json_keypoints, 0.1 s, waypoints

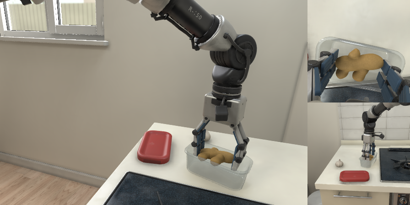R 661 -81 62, 3 2 -100, 43 -90 -1, 86. Camera 294 -401 327, 46 84 -28, 88 -47 4
{"arm": {"points": [657.3, -83.9, 181.7, 637.8, -33.6, 62.1, 683.6, -129.4, 61.4]}}

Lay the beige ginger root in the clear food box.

{"arm": {"points": [657.2, -84.0, 167.0, 639.4, -38.0, 47.3, 681.9, -125.1, 46.8]}}
